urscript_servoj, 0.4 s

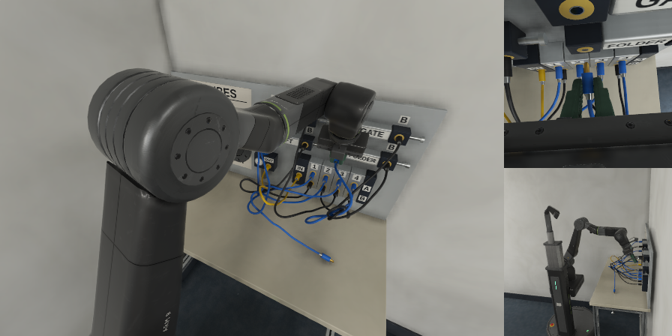R joints 102 35 56 6 60 -13, -119 -650 1059, 0 -49 -87, -100 0 0, 13. Torso joints 361. Base. Head -63 37. Camera -132 -80 1417, 36 -71 -60, -89 -45 0
servoj([1.7735, 0.6125, 0.9847, 0.1096, 1.0470, -0.2348])
rq_move(224)
set_torso([0.361])
set_base([0.000, 0.000, 0.0000])
set_head([-1.1005, 0.6475])

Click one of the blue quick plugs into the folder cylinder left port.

servoj([1.7696, 0.6543, 0.9189, 0.1140, 1.0640, -0.2344])
rq_move(254)
set_base([0.000, 0.000, -0.0001])
set_head([-1.0981, 0.6479])
